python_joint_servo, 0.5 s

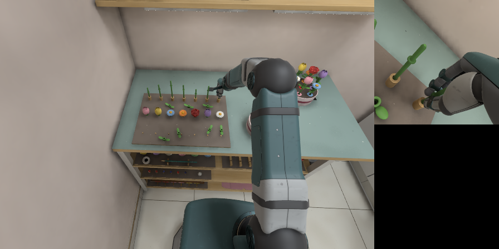R joints -8 53 84 6 0, 728 104 65, 0 0 -100, 99 13 0, 0, tips 15 39 125, 24 54 126, 7 54 126. Torso joints 629. Camera 11 183 790, 56 8 -82, 14 -99 0
arm.servo_j([-0.132, 0.922, 1.472, 0.099, 0.004])
arm.gripper.move(0.000)
arm.move_thumb(0.015, 0.039, 0.125)
arm.move_index(0.024, 0.054, 0.126)
arm.move_middle(0.007, 0.054, 0.126)
torso.move(0.629)

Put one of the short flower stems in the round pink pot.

arm.servo_j([-0.122, 0.801, 1.525, 0.167, -0.004])
arm.move_thumb(0.015, 0.042, 0.124)
arm.move_index(0.024, 0.053, 0.125)
arm.move_middle(0.007, 0.053, 0.125)
